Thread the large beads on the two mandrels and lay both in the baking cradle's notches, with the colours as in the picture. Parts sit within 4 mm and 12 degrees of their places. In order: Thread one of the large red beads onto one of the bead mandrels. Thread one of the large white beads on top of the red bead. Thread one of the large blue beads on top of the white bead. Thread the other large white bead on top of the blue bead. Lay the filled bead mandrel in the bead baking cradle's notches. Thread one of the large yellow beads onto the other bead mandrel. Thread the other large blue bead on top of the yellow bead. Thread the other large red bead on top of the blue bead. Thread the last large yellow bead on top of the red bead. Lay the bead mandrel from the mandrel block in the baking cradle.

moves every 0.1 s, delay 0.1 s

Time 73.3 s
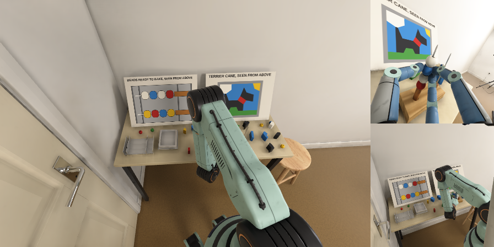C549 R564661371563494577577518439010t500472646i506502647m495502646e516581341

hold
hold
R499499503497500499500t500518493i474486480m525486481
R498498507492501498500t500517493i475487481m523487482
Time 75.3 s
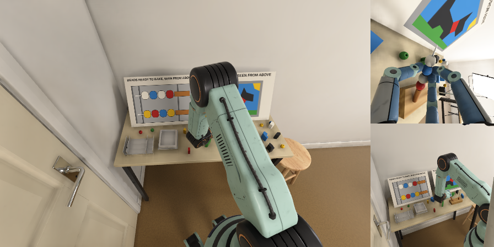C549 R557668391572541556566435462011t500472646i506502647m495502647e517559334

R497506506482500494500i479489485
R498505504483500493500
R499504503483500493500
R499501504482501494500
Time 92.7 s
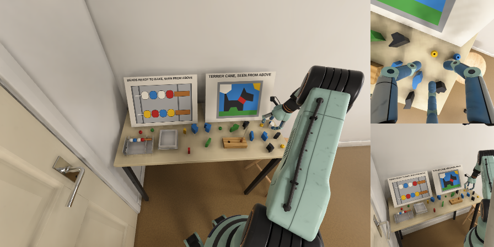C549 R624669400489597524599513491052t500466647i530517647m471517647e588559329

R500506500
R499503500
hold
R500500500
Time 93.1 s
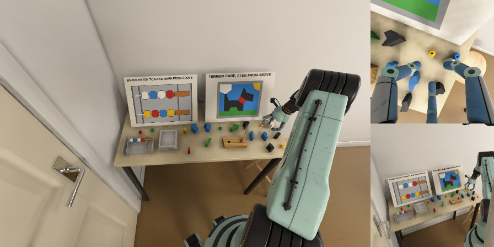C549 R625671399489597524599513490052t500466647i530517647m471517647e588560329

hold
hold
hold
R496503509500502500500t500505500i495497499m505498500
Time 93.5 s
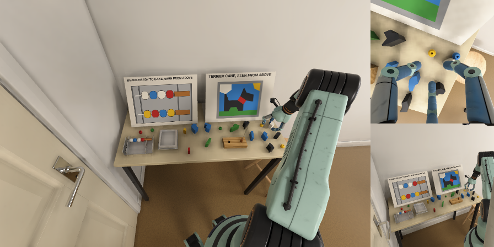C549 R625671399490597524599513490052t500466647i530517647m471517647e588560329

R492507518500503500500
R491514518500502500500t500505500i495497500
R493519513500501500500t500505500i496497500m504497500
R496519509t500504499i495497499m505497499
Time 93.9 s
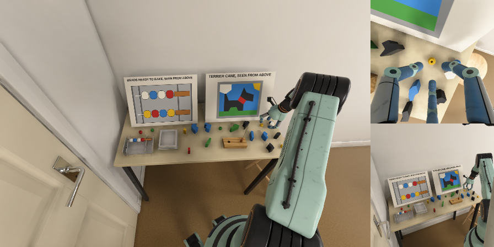C549 R622676406490597524598513487042t500471647i525515647m475515647e587567333

R499516505t500502500i498499500m502498500
R499512502t500505499i493496498m506496498
R500508500t500500501i501500500m499500500
R500506499t500499500
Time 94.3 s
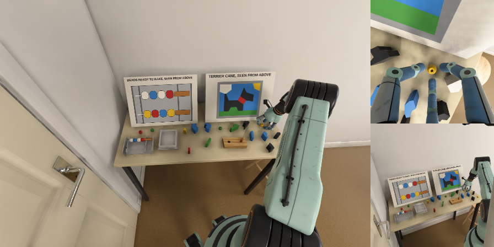C549 R621682408490597524598513487031t500476646i520512646m480512646e587571334

R500504500i503502501
Rt500499500m499501501
hold
hold
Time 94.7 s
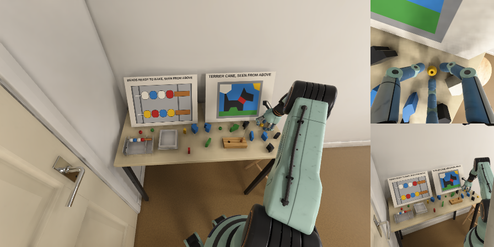C549 R621683408490597524598513487036t500474646i522513646m478512646e587572334

R500503500t500505500i496498500m504498500
R499505501
Rt500505500i496497500
Rt500505500i496497500m502499501
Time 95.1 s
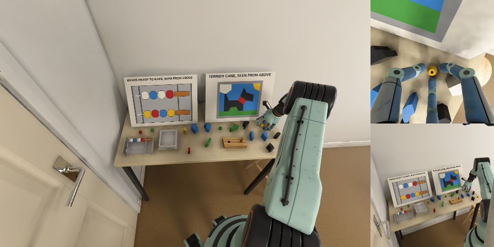C549 R621684408490597524598513487027t500478647i520512647m482510645e587573335

Rt500505500i496497500m502499501
Rt500505500i496498500
R500502500t500505500i495498500m502499501
Rt500500499i499500500m500500501
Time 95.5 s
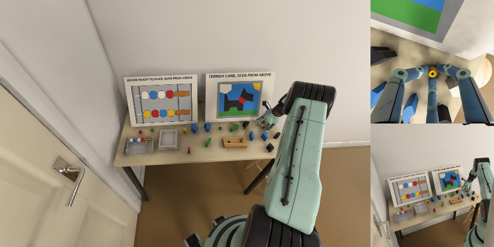C549 R621684408490597524598513487019t500483647i516509647m485509645e587573335

Rt500503498i495497497m502499499
R500500500t500506497i492495495m506497497
R500490501t500509496i489493494m509495495
R499476500i490494495
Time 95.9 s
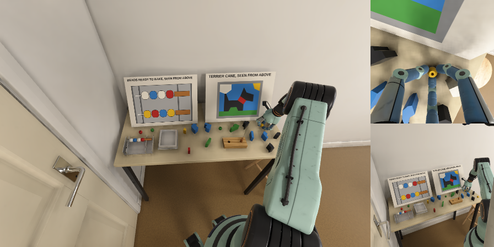C549 R621683408490597524598513487017t500484646i515509646m486508645e587571334

R495465495500501500500
R489461489499503501500t500506497i492495496m506496497
R481463481499504501500t500505498i494496497m505497498
R474466474499504501500i493495496m506496497
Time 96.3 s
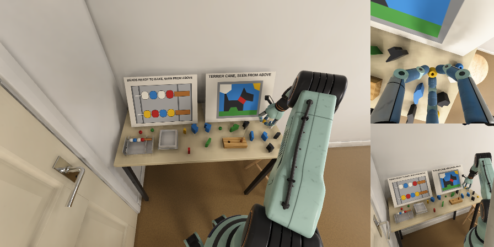C549 R617668404491597524598514484016t500484646i514509646m486508645e582556329

R470467470498505501500t500507497i492494496m507495496
R469468470499505500500t500508496i491494495m508494495
R469468470500504500500m508495496
R468468469500504500500
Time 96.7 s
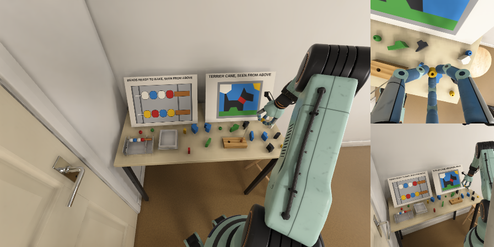C549 R605654392492597525596513477016t500484646i514508646m486508645e571536319

R468467469501504499500t500508497
R469469469501504499500
R469475470
R469483472
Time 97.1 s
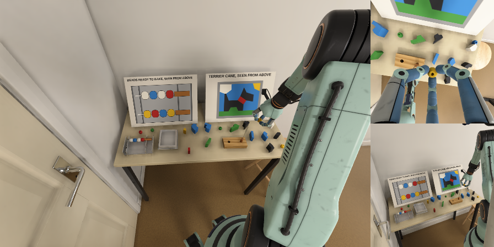C549 R591640378495596527595512472016t500484646i514508646m486508645e559521304

R474492477499499501500
R480499484498498501500
R490504492t500506497i493495496m506495496
R497507498t500505498i495496498m505496498
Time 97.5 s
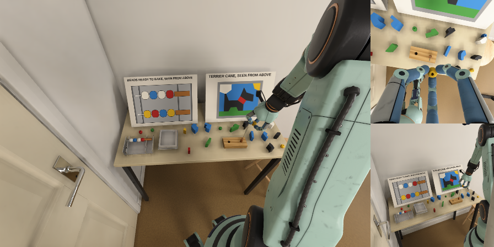C549 R581638369495596526596512473016t500484646i514508646m486508645e555517299

R500506500
R500504500
Ri494495497m505496497
hold
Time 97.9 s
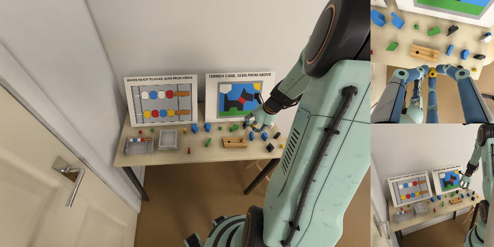C549 R580640369494597525596513473017t500484646i515508646m486508646e555517300

hold
hold
R498505509
R496510516
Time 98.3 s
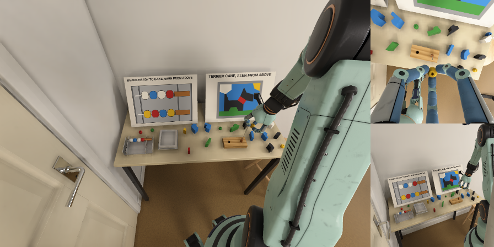C549 R580640370494597525596513473017t500484646i515508646m486508645e555518301

R497513514
R499512507
R499512502
R500510500
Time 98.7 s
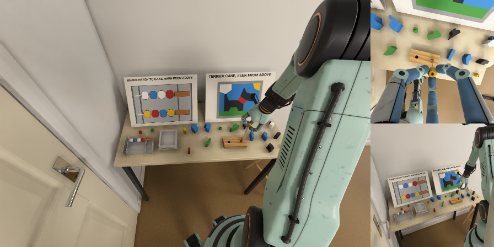C549 R579645374494597525596513473017t500484646i515508646m486508645e556521306

R500507500
hold
hold
hold
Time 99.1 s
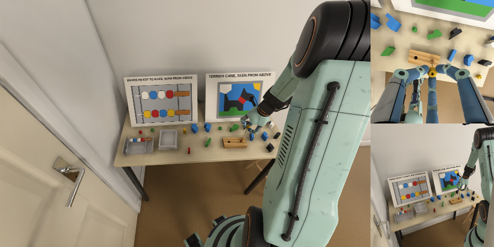C549 R579648374494597525596513473017t500484646i515508646m486508645e557522307

hold
hold
hold
R500509500500500501500
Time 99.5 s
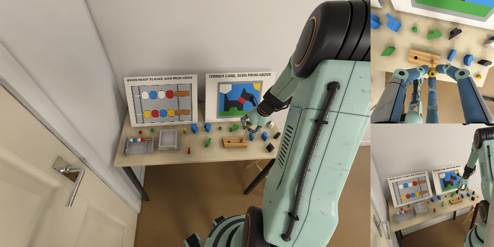C549 R579648374494597525596513473017t500484646i515508646m486508645e557522307

R500520500
R500529500500500501500
R500533500
R500534500
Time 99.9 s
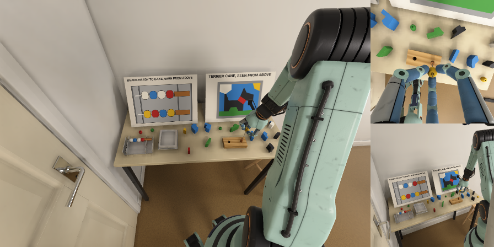C549 R579657374493596525595514473017t500484646i515508646m486508645e560528314

R500531500500500499500
R500524500i494496497
R500516500
R500509500
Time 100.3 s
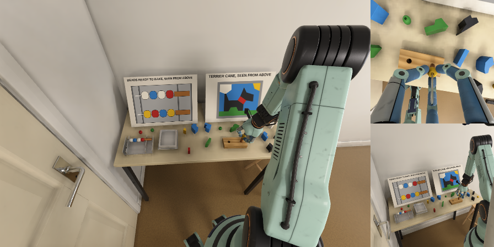C549 R579670374493597525595514473017t500484646i515508646m486508645e562535321

hold
hold
hold
hold
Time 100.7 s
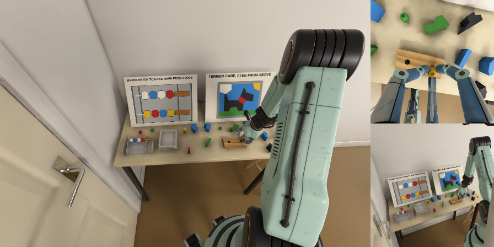C549 R579671375493597525595513473017t500484646i515508646m486508645e562535321

hold
hold
Rt500504498i496497498m503497498
Rt500501500i499499500m501499500
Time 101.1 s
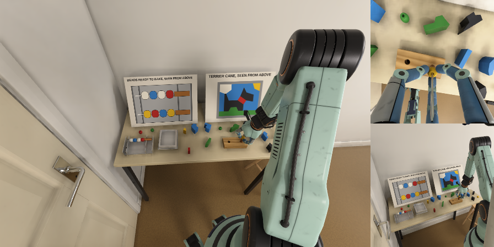C549 R579671375493597525595513473017t500484646i515508646m486508645e562535321

Rt500499500i501501500m499501500
Rt500497500i503502500m497502500
Rt500494500i505503500m495503500
Rt500491500i507504500m492505501
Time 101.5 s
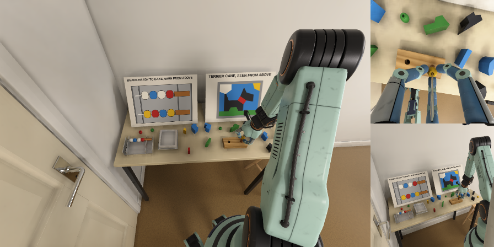C549 R579671375493597525595514473021t500482647i517509647m484509645e562535321

Rt500493500i505503500m494503501
hold
Rt500499500
hold
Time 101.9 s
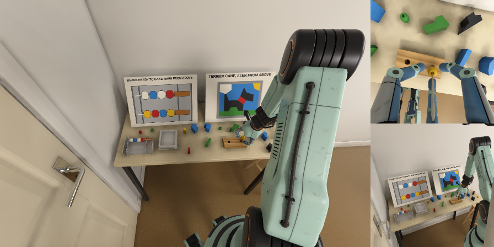C549 R579671375493597525595514473035t500474647i522513647m478512646e562535321

R500498498
R502493490
R507488482
R519489477498500504500
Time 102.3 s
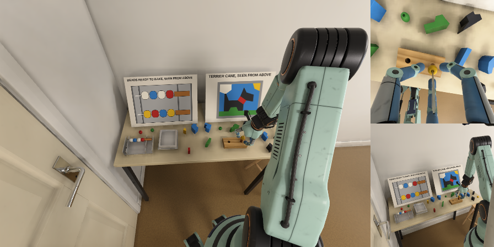C549 R580669372493596525595514473036t500474647i522513647m478512646e562532318

R531493481496500508500
R541498498496498508500
R546503513497496507500
R545504523498495506500
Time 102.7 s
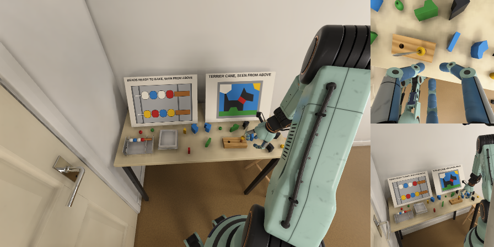C549 R594666368483596521594522475036t500474647i522513647m478512646e575536318

R543503528500494503500
R542503531501493501500
R541503532501493499500
R539503532501494498500
